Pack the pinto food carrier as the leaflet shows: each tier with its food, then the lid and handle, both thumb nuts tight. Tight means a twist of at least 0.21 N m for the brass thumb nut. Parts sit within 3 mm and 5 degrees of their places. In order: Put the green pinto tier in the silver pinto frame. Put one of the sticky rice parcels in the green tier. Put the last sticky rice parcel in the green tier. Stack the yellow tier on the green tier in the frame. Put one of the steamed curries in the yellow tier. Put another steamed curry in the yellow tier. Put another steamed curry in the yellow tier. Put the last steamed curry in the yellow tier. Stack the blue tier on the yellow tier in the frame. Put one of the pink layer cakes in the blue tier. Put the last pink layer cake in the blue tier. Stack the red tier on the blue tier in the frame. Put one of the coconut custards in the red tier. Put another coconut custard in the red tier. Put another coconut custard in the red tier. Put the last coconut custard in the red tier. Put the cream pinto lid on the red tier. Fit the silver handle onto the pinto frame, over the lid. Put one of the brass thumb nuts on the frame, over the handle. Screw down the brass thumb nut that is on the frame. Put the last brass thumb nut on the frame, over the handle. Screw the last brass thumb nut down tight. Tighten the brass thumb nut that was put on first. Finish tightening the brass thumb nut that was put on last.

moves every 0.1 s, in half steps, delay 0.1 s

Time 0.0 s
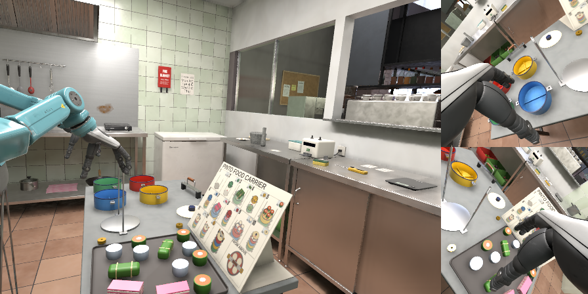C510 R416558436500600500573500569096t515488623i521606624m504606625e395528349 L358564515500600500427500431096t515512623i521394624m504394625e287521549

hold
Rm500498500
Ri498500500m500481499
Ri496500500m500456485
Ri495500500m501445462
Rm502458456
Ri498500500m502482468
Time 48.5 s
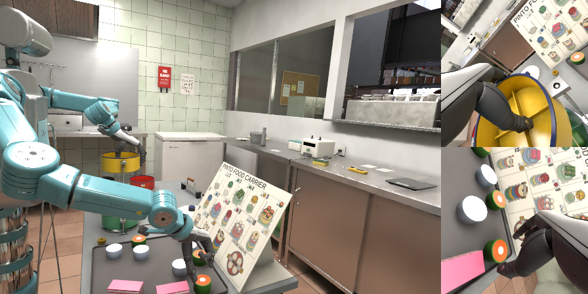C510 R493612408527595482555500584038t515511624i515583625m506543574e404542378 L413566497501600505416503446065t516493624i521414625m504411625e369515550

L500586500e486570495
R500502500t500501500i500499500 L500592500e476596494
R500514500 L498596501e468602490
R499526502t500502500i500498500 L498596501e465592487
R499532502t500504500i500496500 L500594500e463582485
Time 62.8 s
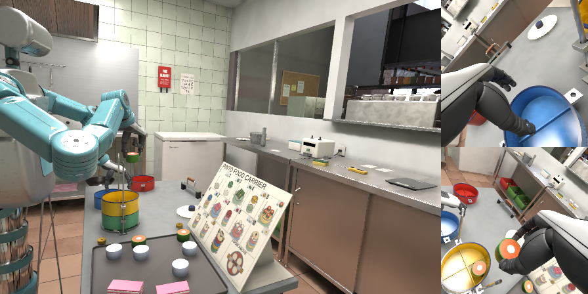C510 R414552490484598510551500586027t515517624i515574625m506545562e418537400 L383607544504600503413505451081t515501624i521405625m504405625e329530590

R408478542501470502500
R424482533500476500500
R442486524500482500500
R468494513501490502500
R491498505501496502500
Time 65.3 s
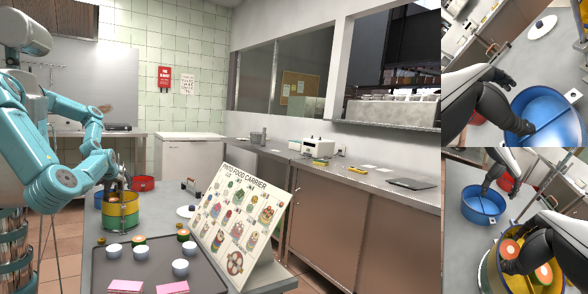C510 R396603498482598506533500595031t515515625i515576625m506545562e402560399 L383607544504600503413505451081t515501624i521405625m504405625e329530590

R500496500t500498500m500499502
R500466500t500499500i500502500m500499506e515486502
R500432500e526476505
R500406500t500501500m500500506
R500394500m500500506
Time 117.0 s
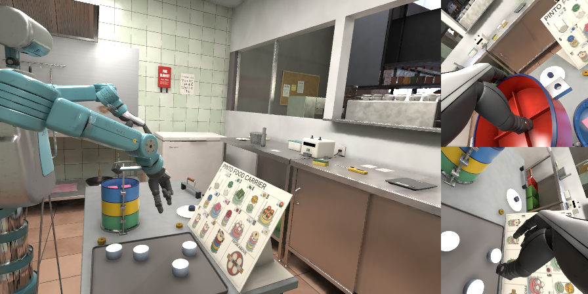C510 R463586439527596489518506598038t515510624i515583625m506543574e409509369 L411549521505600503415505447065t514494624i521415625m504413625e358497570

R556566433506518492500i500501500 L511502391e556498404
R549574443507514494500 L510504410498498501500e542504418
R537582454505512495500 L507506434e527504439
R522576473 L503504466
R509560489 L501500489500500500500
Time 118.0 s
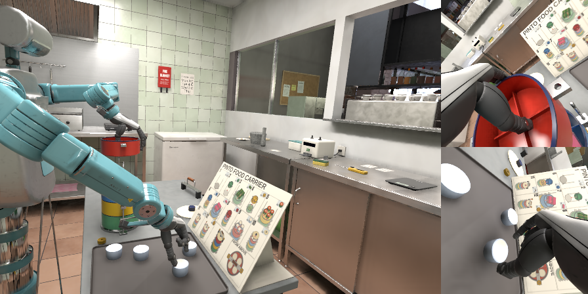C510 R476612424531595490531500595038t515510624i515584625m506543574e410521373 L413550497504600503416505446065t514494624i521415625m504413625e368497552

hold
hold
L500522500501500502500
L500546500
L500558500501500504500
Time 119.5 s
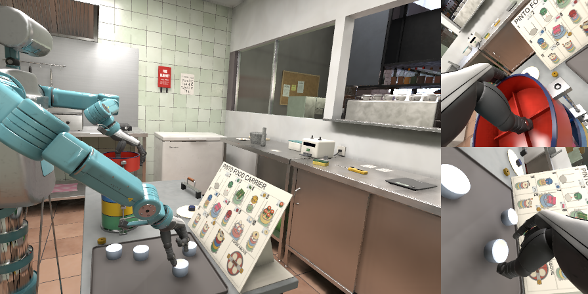C510 R475612424531595490532500595038t515510624i515584625m506543574e410521373 L413565497503600503416504446065t514494624i521415625m504413625e369511551

L500544500e496550499
L500558500e493558498
L500556500e489560497
L498542501e491544496
L498528501t501478499i499514499m500507499
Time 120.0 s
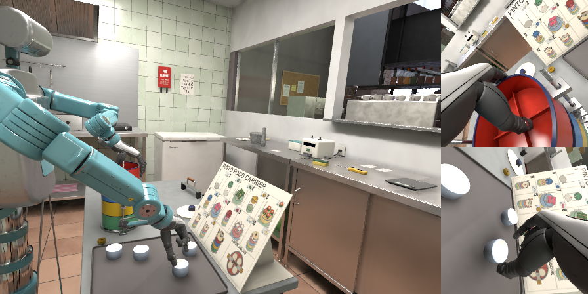C510 R476612424531595490532500595038t515510624i515584625m506543574e410521373 L413577497502600503416504446065t514494624i521415625m504413625e367522551

L500516500t500493500i500505500m500502500
Lt500501500i500499500m500499500
Lt500501500
Lt500501500i500498500m500498500
Lt500501500i500498500m500498500
Lt500505500i500493500m500494500
Lt501506500i500492500m500494500
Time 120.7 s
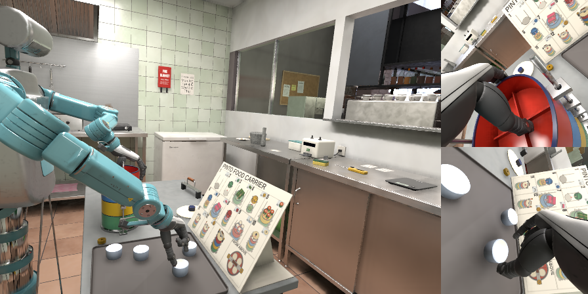C510 R475612424531595490532500595038t515510624i515584625m506543574e410521373 L413580497502600503416504446071t514497624i521413625m504410625e366526550

Lt501504500i500494500m500496500
R500502500i500499500 Lt501501500
R500512500t500504500i500495500 Lt500499500
R501524502t500502500i500498500
R501530502t500503500i500496500 L500502500
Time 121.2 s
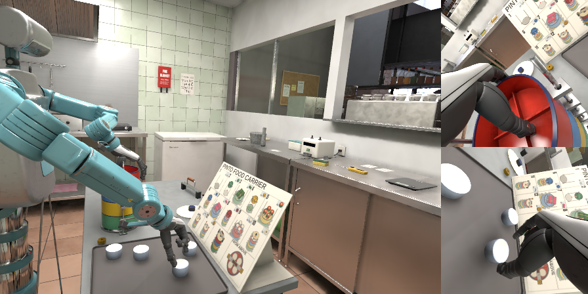C510 R475614424531595490532500595035t515512624i515581625m506543574e410523374 L413580497502600503416504446082t515502624i521405625m504405625e366526550

R500528500t500501500
R499520498t500504500i500495500
R500510500t500504500i500495500
Rt500504500i500495500
Rt500504500i500499500
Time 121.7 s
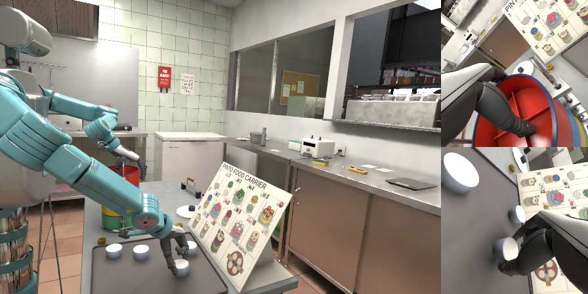C510 R475619424531595490532500595030t515515624i515576625m506543574e410527375 L413580497502600503416504446082t515502624i521405625m504405625e366526550

Rt500502500i500498500
Rt501506499i501494499m500500498
Rt501510499i501489499m500500497
Rm500500497
Rt500511498i501489498m500500497
Rm500500497
R500496500m500500497 L500494500
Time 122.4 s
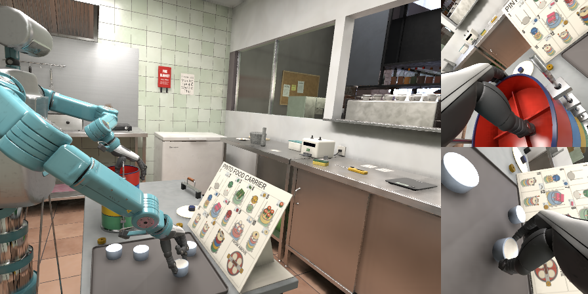C510 R475619424531595490532500595027t515517624i515574625m506543570e410527375 L413580497502600503416504446082t515502624i521405625m504405625e366526550

R499474502m500500497 L500470500
R495450505 L500442500
R486434516m500500497 L500422500
R473432528e500438485 L500414500e511436503
R463436539e490462478 L501410502t500499500i500501500m500501500e509408504
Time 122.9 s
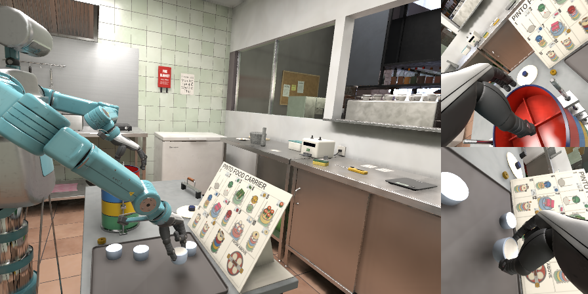C510 R473608426531594490531500595027t515517624i515574625m506544566e411518373 L413567497502600503416504446082t515502624i521405625m504405625e367521551

R454444550m500501498e481490476 L502408506502502499500e504396507
R451448555 L501412512t500497500i500503500m500503500e495402512
R446444560500502500500 L504432530501506502500t500494500e485434529
R443440565 L507454548499510502500t500496500i500503500m500503500e476462548
R440440568500502500500 L510476558498510501500t500495500i500503500
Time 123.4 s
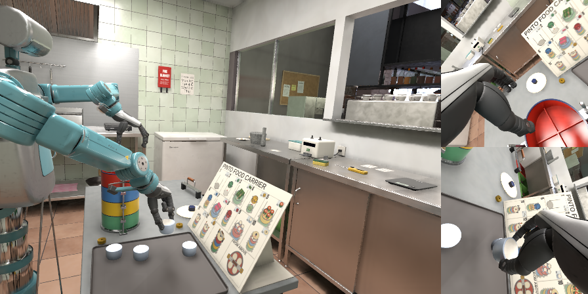C510 R459592442531595489532500595027t515517624i515574625m506545563e407513368 L414545503502600504414504450074t515497624i521408625m504408625e366497557

R440440568 L511490561498512501500t500489500i500508500m500505500
R439442566500502500500 L511498561499512502500t500497500i500504500
R440442568 L509498562498512501500t500493500i500505500
R440440568 L509498562500512500500t500501500m500502500
R440440568501502502500e533488545 L509498562500512500500t500497500i500505500m500505500
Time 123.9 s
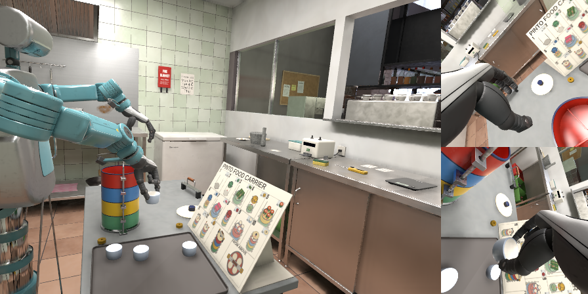C510 R444577458531594489534500594027t515517624i515574625m506545563e410512371 L416544518502600502409503458061t515489624i521415625m504413625e359497570

R439442566e537482552 L511500561498512501500t500499500
R439440566e539478560 L511500561498512501500t500496500i500505500m500505500
R439442566 L509502564501512502500m500505500
R442440568500502500500 L509500562501512502500t500494500i500504500m500502500
R440440568 L511500561498512501500t501486498i500509499m500504499
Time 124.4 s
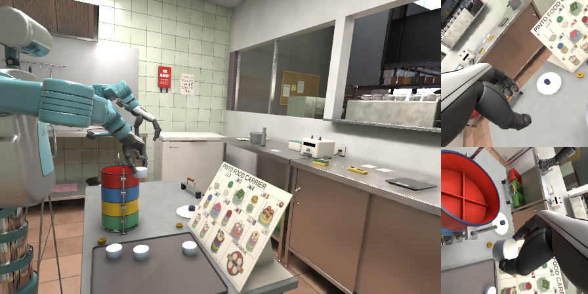C510 R427560478530595489535500594027t515517624i515574625m506545563e422507390 L419544536501600501405501470050t515485624i521421625m504420625e346499583

R439442566 L511500561498512501500t500497500i500505500m500504500
R444446561 L509500562500512500500t500498500m500504500
R454454552e514464579 L509500562500512500500t499500501i500502501m500504501e468500521
R473474530500502500500 L509500556498512501500i500502500m500504500
L507500548498510501500t500501500i500501500m500501500
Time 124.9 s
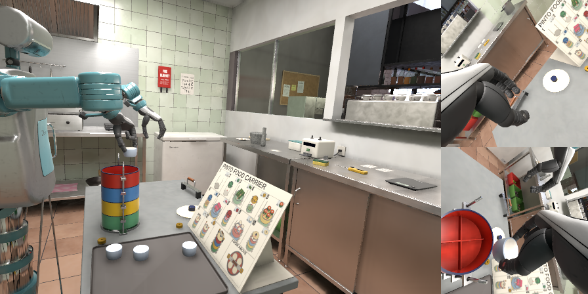C510 R414548492531595489536500593027t515517624i515574625m506545563e426500408 L421544550500600500402501480038t515479624i521427626m504425625e339500589

L505500526t500494499i500505499m500502499
R501500498 Lt500499500i500501500m500502500
L500500500t500496500i500503500m500501500
Lt501493499i500504499m500503500
Lt500502500i500498500m500501500
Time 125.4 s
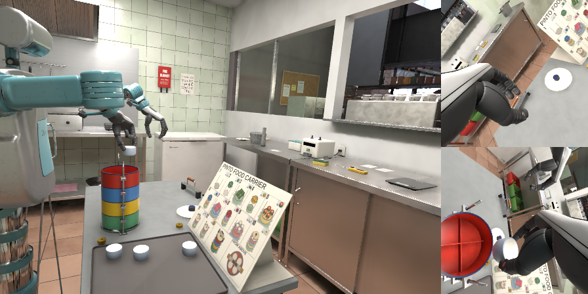C510 R414547492530595488536500593027t515517624i515574625m506545563e427499411 L422544555500600500401500483029t515474624i521432625m504428625e336501591

hold
R502500501
hold
hold
R500504500
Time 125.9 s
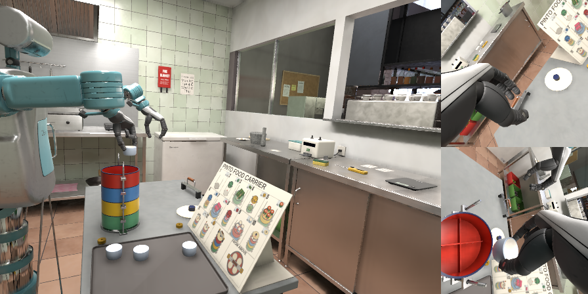C510 R414547492530595488536500593027t515517624i515574625m506545563e427499411 L422544555500600500401500483034t515478624i521429625m504429625e336501591

R500524500
R498550501
R498574501
R499590498
R499588498
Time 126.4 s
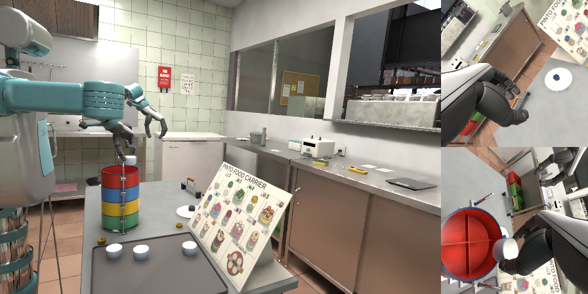C510 R414560492530595488536500593027t515517624i515574625m506545563e427506411 L422544555500600500401500483034t515478624i521429625m504429625e336501591

R498578499e497544503
R498556501
R500534500t501508499i501492499
R500518500t500503500i500497500
Rt500499500i500501500
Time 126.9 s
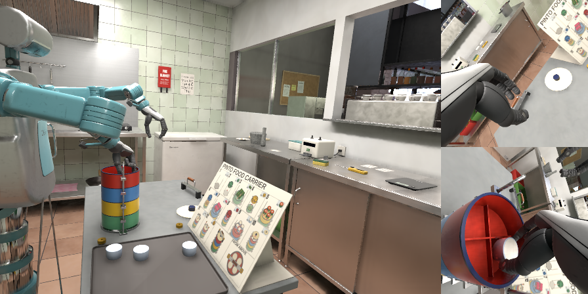C510 R414575492530595488536500593028t515517624i515575625m506545563e426517412 L422544555500600500401500483034t515478624i521429625m504429625e336501591

R500502500t500499500i500501500
Rt500498500i500502500
Rt500498500i500502500
Rt500498500i500502500
R500494500t500499500i500502500m500499503
R500472500i500502500m500500506
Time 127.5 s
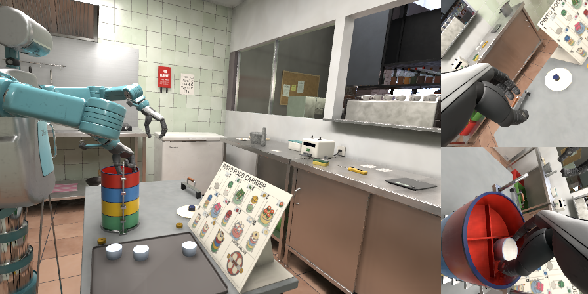C510 R414576492530595488536500593032t515514624i515578625m506545563e426517412 L422544555500600500401500483034t515478624i521429625m504429625e336501591

R500444500m500499507
R501418498m500500506e504448493
R505402496501500502500i500501500m500500505e501434489
R518404489501502504500
R533422478502506508500i500501500m500500502
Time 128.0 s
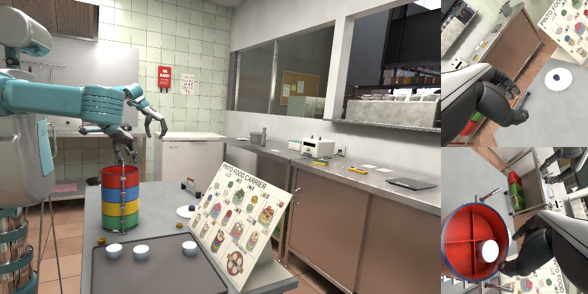C510 R414559492530595489536499593033t515514624i515579625m506544572e427507410 L422544555500600500401500483034t515478624i521429625m504429625e336501591

R556476464505512511500
R573528455506516515500t500499500i500501500
R579558449507516517500
R579564449509516516500i500501500
R579564449510516514500
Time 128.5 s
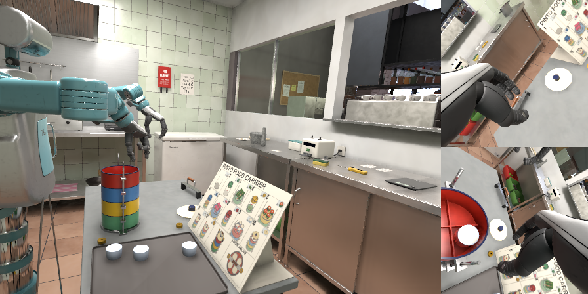C510 R429556482518598490546500589034t515513624i515581625m506544574e423506393 L422544555500600500401500483034t515478624i521429625m504429625e336501591

R577564450510516514500t500499500i500501500e475518449
R577564450508516514500
R578564452510514512500t500499500i500501500
R575566450510514512500
R575566450510516512500t500499500i500501500
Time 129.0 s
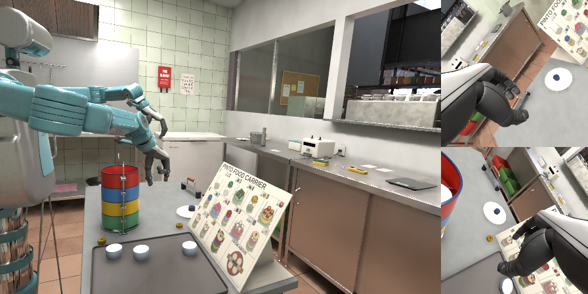C510 R451576468503600498559500581036t515512624i515582625m506544574e416514380 L422544555500600500401500483034t515478624i521429625m504429625e336501591

R575566450511516511500
R575566450511516511500t500499500i500501500
R575566450511516511500
R574566453511516511500t500499500
R565576457511512509500
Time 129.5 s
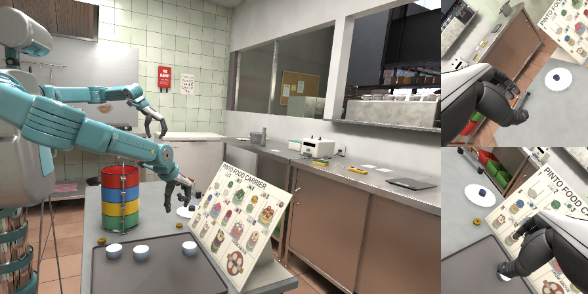C510 R471593455491599509570500571037t515511624i515583625m506544574e416521382 L422544555500600500401500483034t515478624i521429625m504429625e336501591

R551584465508510506500
R528578480505506503500
R511560493
R502534499
hold
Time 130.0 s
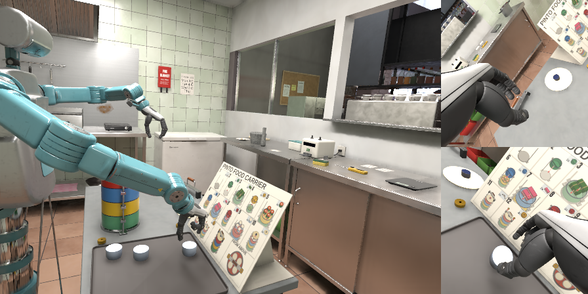C510 R480611449487598515574500567037t515511624i515583625m506544574e417531389 L422544555500600500401500483034t515478624i521429625m504429625e336501591

hold
R500500500
R500502500t500501500i500499500
R500514500
R501526502
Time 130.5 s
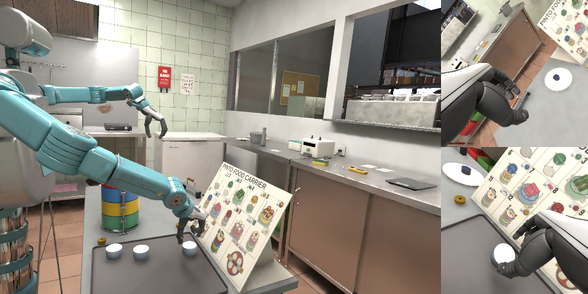C510 R480613449487598514574500567037t515511624i515582625m506544574e416533390 L422544555500600500401500483034t515478624i521429625m504429625e336501591

R501530502t500505500i500496500
R502528499500502500500t500502500i500498500
R500520500t500504500i500495500
R500508500t500504500i500495500
R500502500i500495500
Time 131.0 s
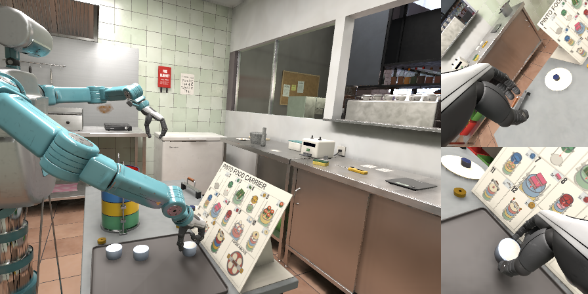C510 R480619450487598515575500567031t515515624i515578625m506544574e416537393 L422544555500600500401500483034t515478624i521429625m504429625e336501591

Rt500504500i500495500
Rt500501500i500498500
Rt501505499i501494499m500500499
Rt501510499i501491499m500500497
Ri501490499
Rt500511498i501489498m500500497
Rt500511498m500500497
R500496500i501489498m500500497e504490501
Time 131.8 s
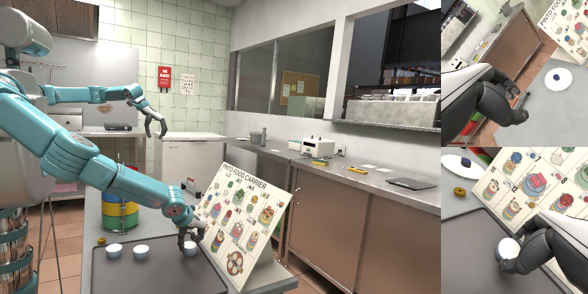C510 R480619449487598515575500567027t515517624i515574625m506544570e416537393 L422544555500600500401500483034t515478624i521429625m504429625e336501591

R498474501m500500497
R497446505500498500500
R483424515500496500500m500500497
R470412527500492500500
R455412539500490500500t501511499m500500497
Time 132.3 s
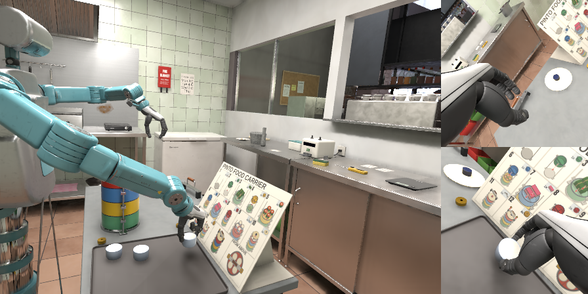C510 R478609451488598514574500568027t515517624i515574625m506544567e417529389 L422544555500600500401500483034t515478624i521429625m504429625e336501591

R447418548501488502500
R443424551501486502500
R443424551500486500500m500501499e504464493
R442424551500486500500e502464493
R440424552501486502500e504468499
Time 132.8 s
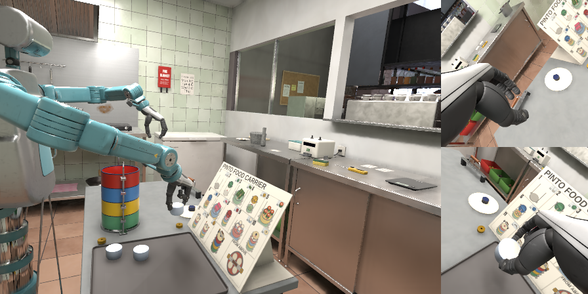C510 R463586464486598513565499576027t515517624i515574625m507544563e417516382 L422544555500600500401500483034t515478624i521429625m504429625e336501591

R435428551501486502500
R431432550501486502500
R428436547501486502500
R424440548500484500500
R419446545500484500500
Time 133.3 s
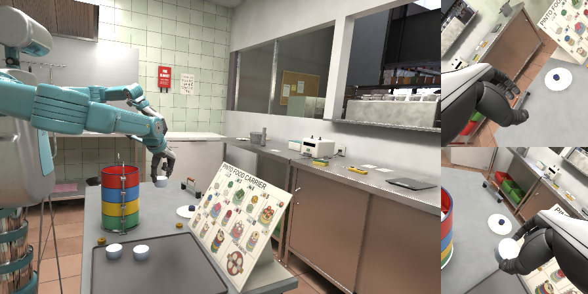C510 R447569476484598511556499583027t515517624i515574625m506545563e418511383 L422544555500600500401500483034t515478624i521429625m504429625e336501591

R415450544501486502500
R412454543501486502500e513478523
R410458541501486502500
R407462540500486500500
R405466539498488501500
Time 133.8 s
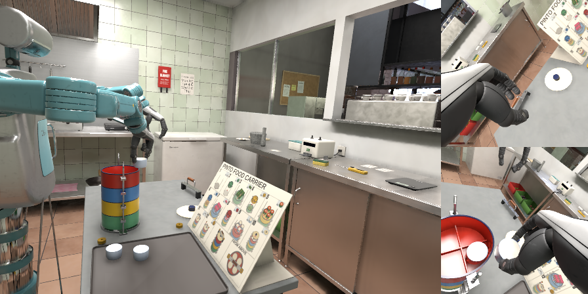C510 R422555488483598509544499590027t515517624i515574625m506545563e422505390 L422544555500600500401500483034t515478624i521429625m504429625e336501591

R402468537500488500500
R406472534501488502500 L500500500
R421478528501490502500
R441486520500492500500e509482539
R470492510
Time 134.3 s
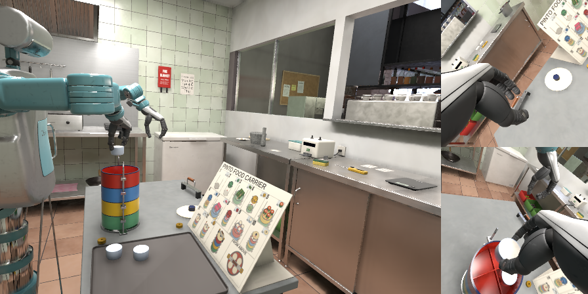C510 R400548497482598507535500594027t515517624i515574625m506545563e425502401 L422544555500600500401500483034t515478624i521429625m504429625e336501591

R490498503501498502500
R500500500
hold
R500504500
R500524500
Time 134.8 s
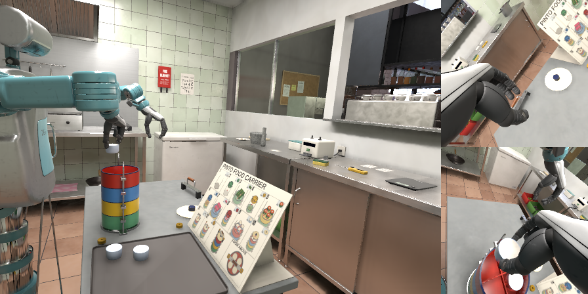C510 R396547498482598507533500594027t515517624i515574625m506545563e426501404 L422544555500600500401500483034t515478624i521429625m504429625e336501591

R500552500
R500576500
R500590500
R500588500t502512498
R500576500e497544503
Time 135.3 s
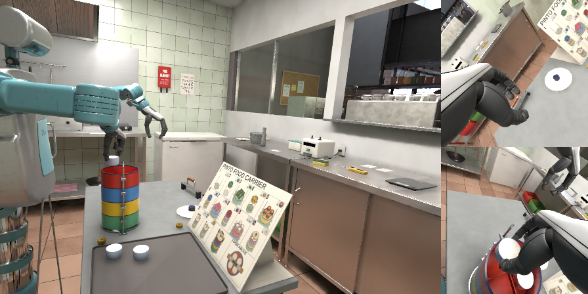C510 R396562498482598507533500594027t515517624i515574625m506545563e426510404 L422544555500600500401500483034t515478624i521429625m504429625e336501591

R498554501e497530505
R500534500t501509499i501492499e498520501
R499518498t500503500i500497500e498510499
R499508498t500499500i500501500
R500502500t500499500i500501500
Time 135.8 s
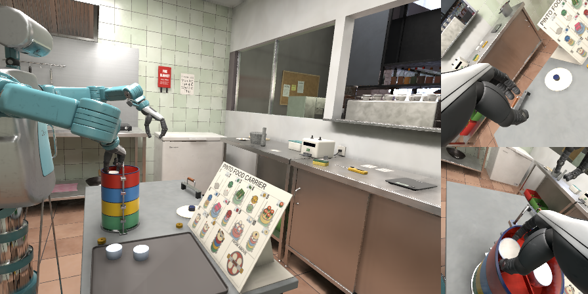C510 R396575498482598507533500594028t516517624i515575626m506545563e425518405 L422544555500600500401500483034t515478624i521429625m504429625e336501591

Rt500498500i500502500
Rt500498500i500502500
Rt500497500i500503500
Rm500500501
R500496500t500499500m500499505
R500474500m500500506
